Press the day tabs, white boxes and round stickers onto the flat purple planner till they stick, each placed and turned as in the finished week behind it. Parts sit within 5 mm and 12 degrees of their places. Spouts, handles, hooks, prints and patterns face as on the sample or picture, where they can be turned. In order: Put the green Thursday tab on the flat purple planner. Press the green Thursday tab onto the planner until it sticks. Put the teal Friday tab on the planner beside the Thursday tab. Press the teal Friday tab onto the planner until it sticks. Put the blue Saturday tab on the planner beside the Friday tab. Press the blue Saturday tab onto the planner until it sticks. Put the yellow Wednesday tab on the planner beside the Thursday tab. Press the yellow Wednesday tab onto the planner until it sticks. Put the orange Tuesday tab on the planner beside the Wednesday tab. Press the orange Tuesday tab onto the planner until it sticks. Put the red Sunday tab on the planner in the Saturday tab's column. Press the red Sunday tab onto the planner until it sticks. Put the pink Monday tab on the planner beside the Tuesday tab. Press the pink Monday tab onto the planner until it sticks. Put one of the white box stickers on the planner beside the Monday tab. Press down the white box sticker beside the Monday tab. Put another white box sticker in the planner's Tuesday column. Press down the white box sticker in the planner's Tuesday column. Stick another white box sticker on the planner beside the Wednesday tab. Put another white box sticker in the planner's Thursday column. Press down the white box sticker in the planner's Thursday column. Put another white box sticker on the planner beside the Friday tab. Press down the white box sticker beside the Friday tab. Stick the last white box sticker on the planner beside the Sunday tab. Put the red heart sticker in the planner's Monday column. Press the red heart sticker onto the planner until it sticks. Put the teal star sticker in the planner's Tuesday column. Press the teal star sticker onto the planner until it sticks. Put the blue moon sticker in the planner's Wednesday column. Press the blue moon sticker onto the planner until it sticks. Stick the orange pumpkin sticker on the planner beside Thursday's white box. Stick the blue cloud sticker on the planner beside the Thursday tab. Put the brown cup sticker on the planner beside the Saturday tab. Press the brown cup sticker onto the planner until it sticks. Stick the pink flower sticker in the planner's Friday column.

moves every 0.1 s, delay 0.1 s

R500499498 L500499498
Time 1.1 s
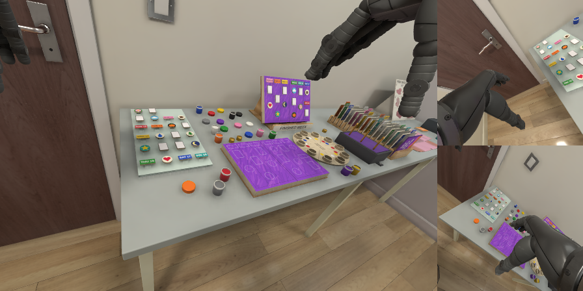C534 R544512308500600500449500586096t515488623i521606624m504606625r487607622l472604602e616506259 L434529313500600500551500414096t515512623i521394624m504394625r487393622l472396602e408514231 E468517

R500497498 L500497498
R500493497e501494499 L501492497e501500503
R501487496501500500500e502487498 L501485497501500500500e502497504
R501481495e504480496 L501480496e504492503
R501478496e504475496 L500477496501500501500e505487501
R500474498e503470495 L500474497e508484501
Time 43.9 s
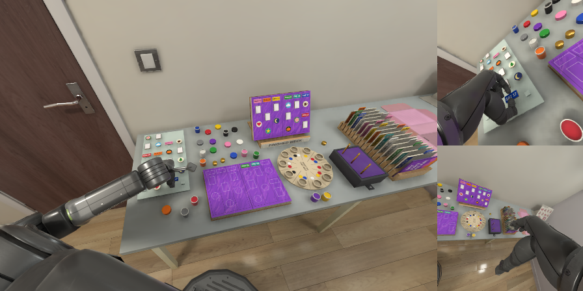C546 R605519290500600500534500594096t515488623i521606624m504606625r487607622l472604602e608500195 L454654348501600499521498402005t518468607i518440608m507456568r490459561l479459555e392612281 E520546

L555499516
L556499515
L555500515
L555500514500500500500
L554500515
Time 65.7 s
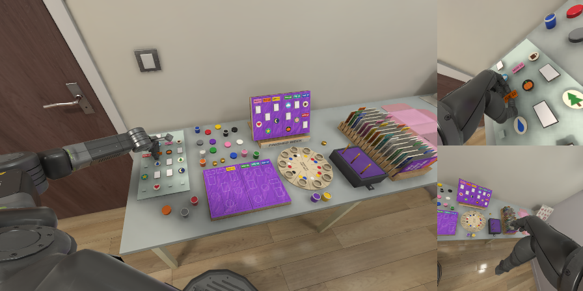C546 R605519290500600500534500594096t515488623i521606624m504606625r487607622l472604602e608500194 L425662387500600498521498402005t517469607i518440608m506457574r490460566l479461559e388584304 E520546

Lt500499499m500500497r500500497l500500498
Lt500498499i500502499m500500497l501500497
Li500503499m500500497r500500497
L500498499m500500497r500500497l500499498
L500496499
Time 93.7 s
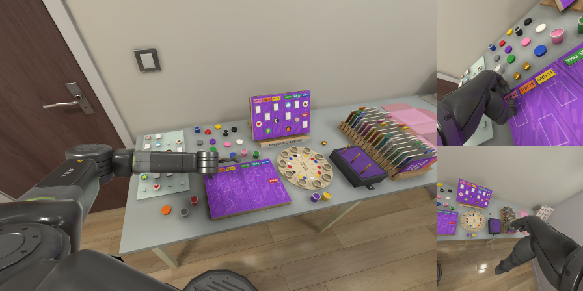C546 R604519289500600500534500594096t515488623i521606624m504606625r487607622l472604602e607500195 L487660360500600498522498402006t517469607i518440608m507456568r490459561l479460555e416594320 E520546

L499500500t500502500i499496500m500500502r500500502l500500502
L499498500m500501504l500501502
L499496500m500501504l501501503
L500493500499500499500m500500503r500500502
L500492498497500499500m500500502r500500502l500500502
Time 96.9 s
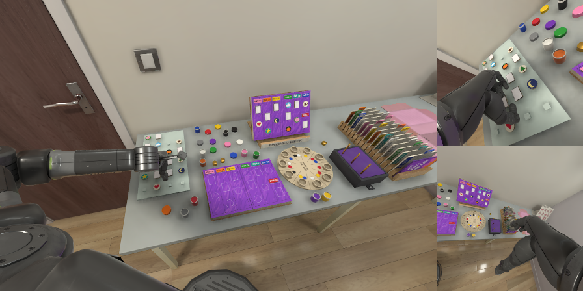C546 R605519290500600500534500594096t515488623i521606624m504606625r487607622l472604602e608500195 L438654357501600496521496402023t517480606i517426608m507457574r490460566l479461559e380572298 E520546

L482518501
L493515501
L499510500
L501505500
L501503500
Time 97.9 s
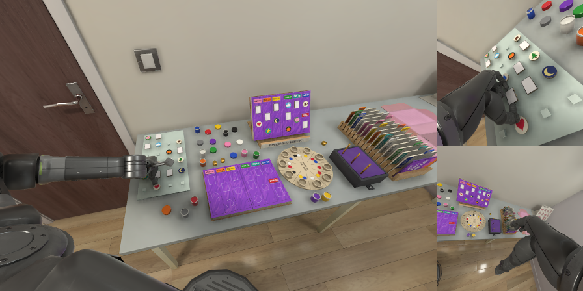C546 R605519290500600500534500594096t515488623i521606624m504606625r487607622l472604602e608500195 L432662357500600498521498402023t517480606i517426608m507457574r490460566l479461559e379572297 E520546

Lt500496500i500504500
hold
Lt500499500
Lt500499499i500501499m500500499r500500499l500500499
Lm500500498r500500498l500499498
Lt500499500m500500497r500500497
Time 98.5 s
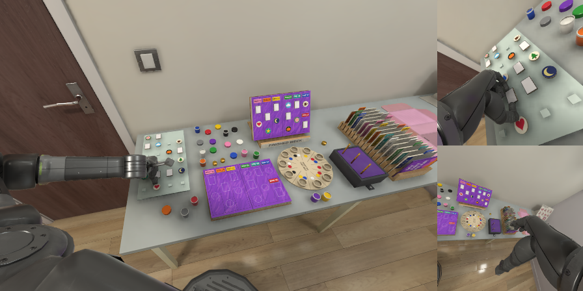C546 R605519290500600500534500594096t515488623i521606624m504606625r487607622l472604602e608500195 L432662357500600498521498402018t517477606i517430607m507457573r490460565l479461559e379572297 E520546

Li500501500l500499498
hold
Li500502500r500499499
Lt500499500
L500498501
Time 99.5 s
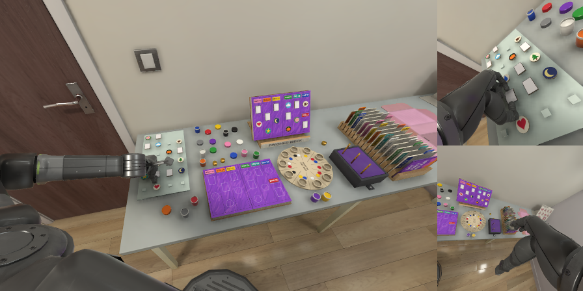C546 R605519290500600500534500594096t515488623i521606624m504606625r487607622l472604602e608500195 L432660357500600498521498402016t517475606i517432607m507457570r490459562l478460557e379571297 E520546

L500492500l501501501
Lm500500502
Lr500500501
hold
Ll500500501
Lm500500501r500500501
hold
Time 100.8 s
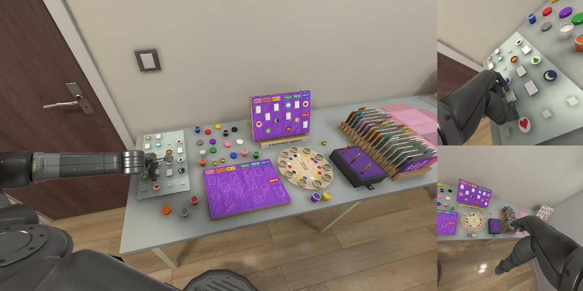C546 R605519290500600500534500594096t515488623i521606624m504606625r487607622l472604602e608500195 L432657358500600498521498402016t517475606i517431607m507457573r491459565l479461558e378570296 E520546

L503495500
L507491499
L519490498
L532493496
L546496495
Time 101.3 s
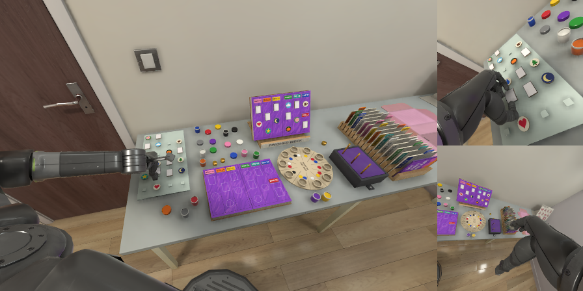C546 R605519290500600500534500594096t515488623i521606624m504606625r487607622l472604602e608500195 L437654357500600498521498402016t517475606i517430608m507457573r491459565l479461558e380572299 E520546

L553498494
L557499493
L557500493
L557500493e540525527
L556500493e543522526
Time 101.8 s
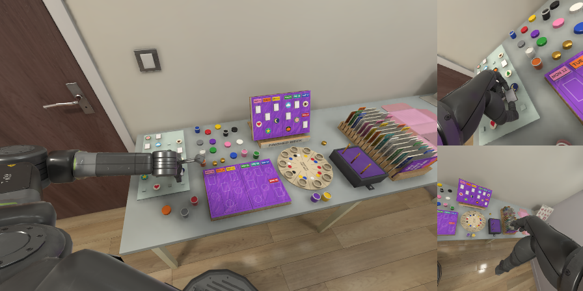C546 R605519290500600500534500594096t515488623i521606624m504606625r487607622l472604602e607500195 L463654353500600498521498402016t517475606i517430608m507457573r491459565l479461558e396586311 E520546

L553500493e544520523
L550502493
L539506495
L529510496
L516512497
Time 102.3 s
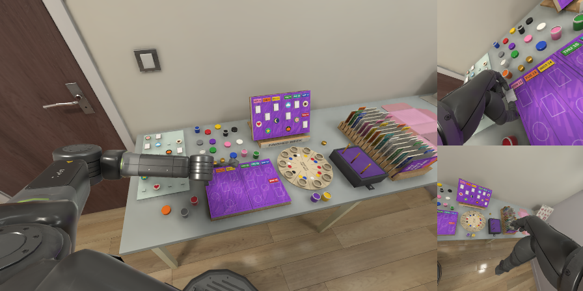C546 R604519289500600500534500594096t515488623i521606624m504606625r487607622l472604602e607500194 L486655350500600498521498402016t517475606i517430608m507457573r491459565l479461558e415595319 E520546

L505511499
L499508500
L499504500
L500501500
Li500502500
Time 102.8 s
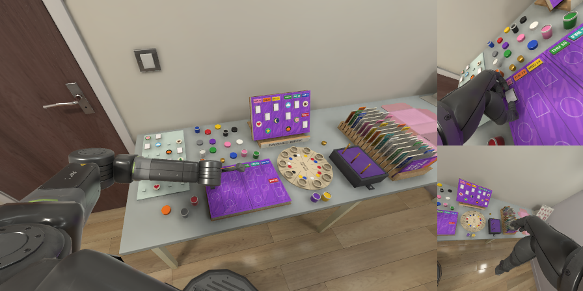C546 R605519289500600500534500594096t515488623i521606624m504606625r487607622l472604602e607500195 L489659350500600498521498402016t517475606i517430607m507457573r491459565l479461558e417597319 E520546

hold
hold
hold
hold
L498499500
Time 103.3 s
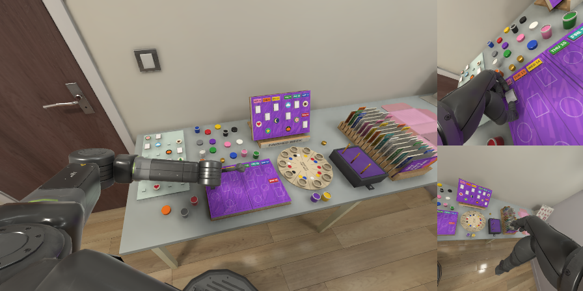C546 R605519289500600500534500594096t515488623i521606624m504606625r487607622l472604602e607500195 L489660350500600498521498402015t517475606i517432608m507457573r491459565l479461558e417597319 E520546

hold
hold
hold
L500501500
Lt500502500i500498500m500500501r500501501l500500501
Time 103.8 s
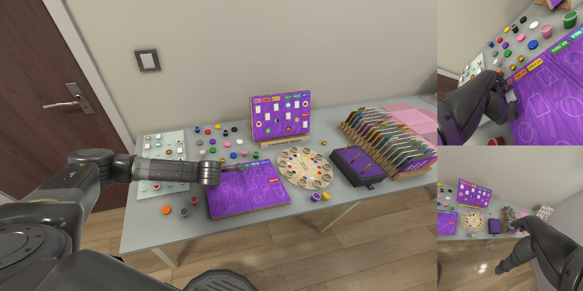C546 R605519289500600500534500594096t515488623i521606624m504606625r487607622l472604602e607500195 L489659350500600498521498402015t517475606i517432608m507457573r491459565l479461558e416597319 E520546

L500501500t500505500i500495500
Lt500505501i499494500m500500501
Lt500504500i499495500
Li499496500
L499499500
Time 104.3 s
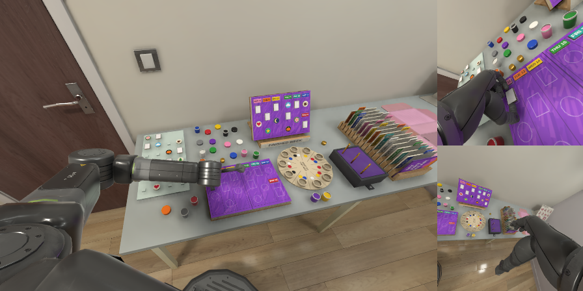C546 R605519290500600500534500594096t515488623i521606624m504606625r487607622l472604602e607500195 L489660350500600498521498402023t517480606i517427607m507457574r491460566l479461559e416597319 E520546

L499497501i500497501
L499494500499499500500
L500491498498499499500
L503492488496500499500i500501500
L504495480494500499500e501498501
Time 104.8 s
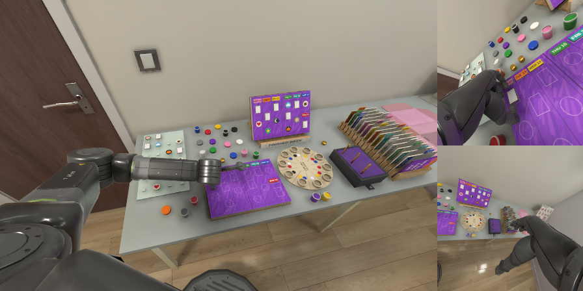C546 R605519289500600500534500594096t515488623i521606624m504606625r487607622l472604602e607500194 L489657348501600495522495402025t517481606i517424608m507457574r491460566l479461559e416596319 E520546

L504500481
L502504490
L501507496
L500506499
L500505501
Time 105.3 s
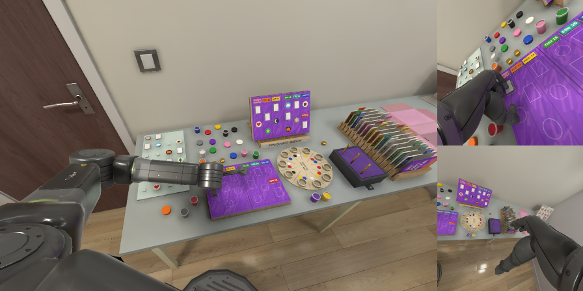C546 R605519290500600500534500594096t515488623i521606624m504606625r487607622l472604602e607500195 L491659343501600492522492403024t517481606i517426607m507457574r491460566l479461559e417597319 E520546

L500505500
hold
hold
L499498500
L498493500i500499502
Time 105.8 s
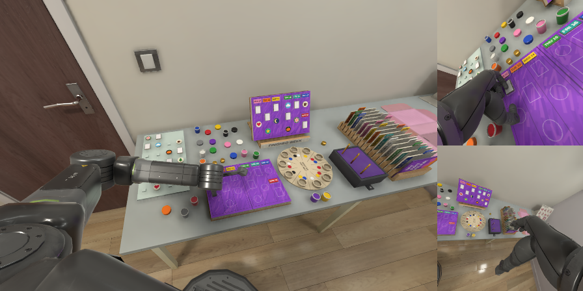C546 R605519290500600500534500594096t515488623i521606624m504606625r487607622l472604602e607500195 L491659343502600492522492403024t517481606i517426607m507457574r491460566l479461559e417598319 E520546

L489487504
L477484509501500500500
L463488514502500500500i500500499
L454494517e461478488
L450498518501500500500e459476485
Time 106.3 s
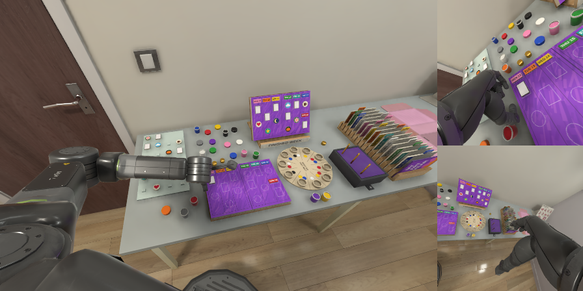C546 R605519290500600500534500594096t515488623i521606624m504606625r487607622l472604602e607500195 L478654348501600493522493403024t517481606i517426607m507457574r491460566l479461559e405591316 E520546

L449498519502500500500e461476482
L449499519e463477479
L450500519502501501500e468478479
L454502517
L458506515502500501500
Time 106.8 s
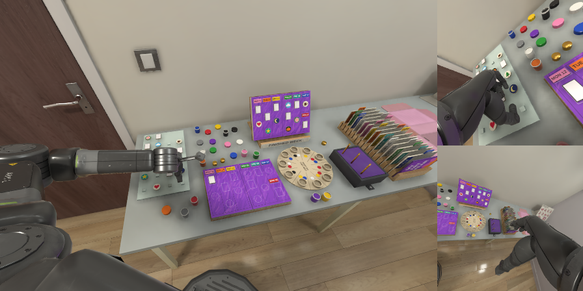C546 R605519290500600500534500594096t515488623i521606624m504606625r487607622l472604602e607500195 L455654356501600496521496402024t517481606i517426607m507457574r491460566l479461559e391581308 E520546

L469512512
L481517507501500500500
L492516504501500500500
L497512501
L501507500
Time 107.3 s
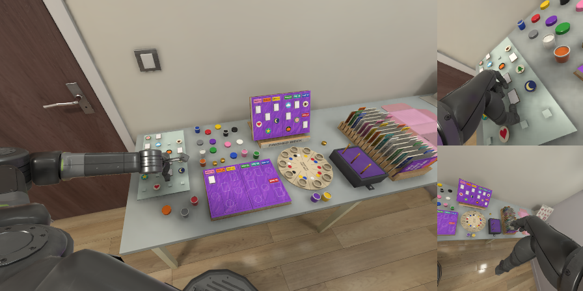C546 R605519290500600500534500594096t515488623i521606624m504606625r487607622l472604602e608500194 L444661360500600498521498402024t517481606i517426607m507457574r491460566l479461559e385579303 E520546

hold
L501501500
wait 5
L501500500
hold
hold
hold
Lt500496500i500505500
hold
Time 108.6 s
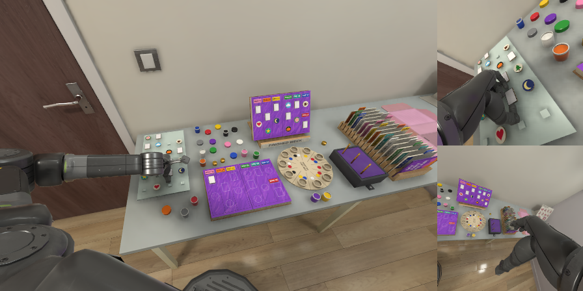C546 R605519290500600500534500594096t515488623i521606624m504606625r487607622l472604602e607500195 L444662360500600498521498402024t517481606i517426607m507457574r491460566l479461559e386580303 E520546

hold
hold
Lt500503500
Lt500502500i500501500m500500499r499499499l500500499
Lt500501500i500502500m500500498r499499498l500500498
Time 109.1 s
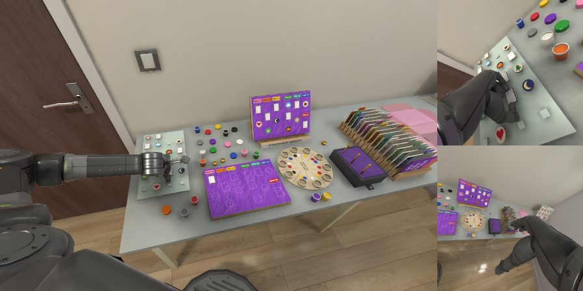C546 R605519290500600500534500594096t515488623i521606624m504606625r487607622l472604602e607500195 L444662360500600498521498402019t517478606i517430607m507457574r491460566l479461559e386580303 E520546

Lm500500497
Lt500499500r500500498
L501499500t500499500i500502500l501500499
L501498500t500499500
L501497500t500499500
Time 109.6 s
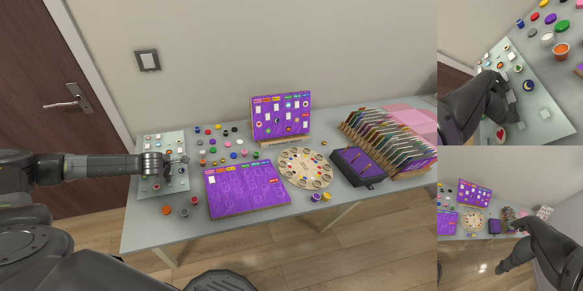C546 R605519290500600500534500594096t515488623i521606624m504606625r487607622l472604602e608500194 L444662360500600498521498402018t517478606i517432608m507457571r490460563l479461557e386580303 E520546

L500495500i500500499
L500493500t500499500i500499500
L500491500
L500489500
L501490501
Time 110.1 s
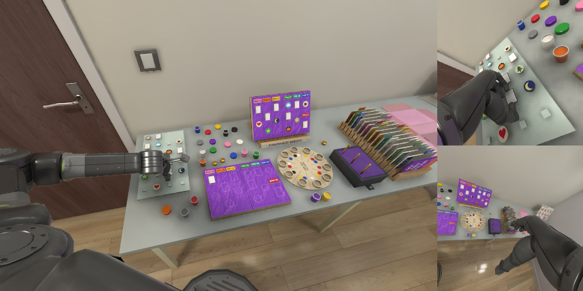C546 R605519290500600500534500594096t515488623i521606624m504606625r487607622l472604602e607500195 L444659360500600498521498402017t517477606i517432608m507457571r490460563l479461557e385578303 E520546

L501494501m500500501r500500501
Ll500500501
hold
hold
L502495499m500500501r500500501
L507491498i500499500
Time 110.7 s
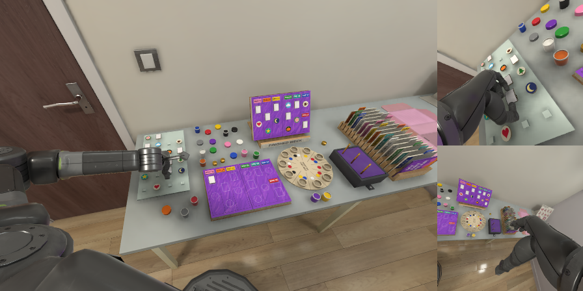C546 R605519290500600500534500594096t515488623i521606624m504606625r487607622l472604602e608500195 L444657360500600498521498402017t517477606i517432608m507457572r490460564l479461558e385577303 E520546

L520490494
L534493490
L547496486i500501500e525517521
L554498485m500500499r500500499e533521524
L557499484t500499500l500500499e538523525
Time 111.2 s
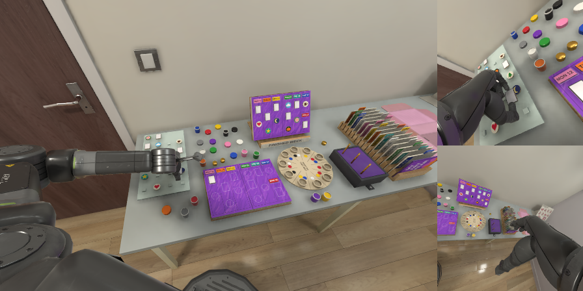C546 R605519290500600500534500594096t515488623i521606624m504606625r487607622l472604602e608500195 L462654355500600498521498402018t517477606i517431608m507457572r490460564l479461558e393583310 E520546

L556500483m500500498r500500498
L556500482
L556500483
L553500484t500501500r500500501e549520515
L550502485m500500501e548517512
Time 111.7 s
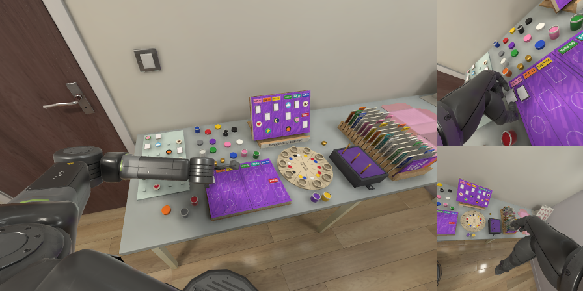C546 R604519289500600500534500594096t515488623i521606624m504606625r487607622l472604602e607500195 L489654346500600498521498402017t517476606i517432608m507457571r490460563l478461557e416596319 E520546

L541505487l501500501e541514507
L531510490m500500502e531513503
L516512495r500500501
L505512498i500499500
L499507500
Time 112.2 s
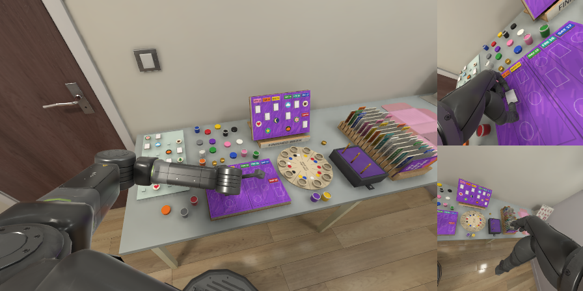C546 R604519289500600500534500594096t515488623i521606624m504606625r487607622l472604602e607500195 L502658342500600498521498402018t517477606i517431608m507457573r490460564l479461558e429601321 E520546

L499504500
Lt500499500i500501500
Lm500500499r500500499
Ll500500499
Lm500500498
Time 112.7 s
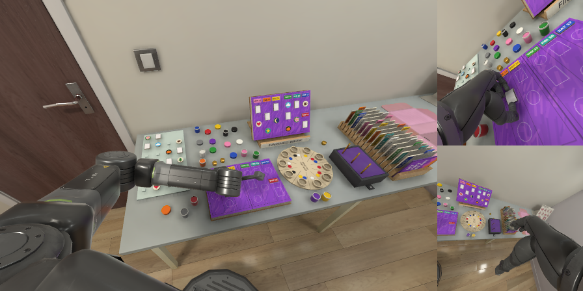C546 R604519289500600500534500594096t515488623i521606624m504606625r487607622l472604602e607500195 L503659342500600498521498402017t517476606i517431608m507457572r490460564l479461558e429602321 E520546

hold
hold
Lm500500501
L498500500t500501500l500500501
Lr500500501
